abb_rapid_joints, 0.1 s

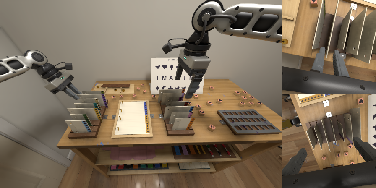R joints 115 44 -99 103 -71 94 -31, 425 -179 216, 0 0 -100, 100 -1 0, 110. L joints 88 58 -88 74 112 -83 -76, 507 317 103, 0 -41 -91, -100 1 0, 20. Torso joints 408. Base. Head -2 40. Camera 125 -3 430, 76 -3 -65, -3 -100 0
T_ROB_R: MoveAbsJ [115.1,43.6,-98.9,102.8,-70.7,94.4,-30.7], vmax, fine, tool0;
T_ROB_R: g_MoveTo 110.0;
T_ROB_L: MoveAbsJ [87.9,57.9,-88.3,74.3,112.1,-83.1,-75.6], vmax, fine, tool0;
T_ROB_L: g_MoveTo 20.0;
Set_torso [408.1];
Set_base [0.0,0.0,0.0];
Set_head [-2.0,40.4];

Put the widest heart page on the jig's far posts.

T_ROB_R: MoveAbsJ [115.0,43.7,-99.0,102.9,-70.8,94.3,-30.7], vmax, fine, tool0;
T_ROB_L: MoveAbsJ [87.5,57.9,-87.9,74.3,111.9,-83.2,-75.5], vmax, fine, tool0;
